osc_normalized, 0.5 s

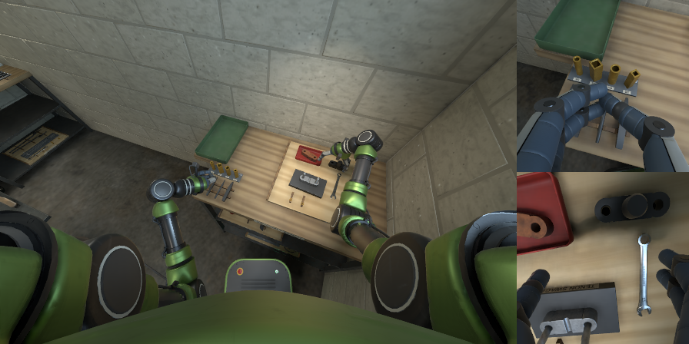R 618 -387 106, 7 -3 -100, -46 -89 -1, 116, tips 0 -67 145, 12 66 147, -12 66 147. L 499 219 189, 74 -14 -66, -18 -98 0, 0, tips 0 5 145, 12 -4 146, -12 -4 146. Base. Head 0 58. Camera 103 -1 848, 53 0 -85, 0 -100 0

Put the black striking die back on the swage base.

[0.156, -0.277, -0.044, -0.014, -0.023, 0.016, -0.84, 0.000, 0.000, 0.000, 0.000, 0.000, 0.000, 0.000, 0.000, 0.000, -0.001, -0.002, 0.001, 0.000, 0.000, 0.000, 0.99, 0.000, 0.000, 0.000, 0.000, 0.000, 0.000, 0.000, 0.000, 0.000, 0.000, 0.000, 0.000, 0.000, 0.000]
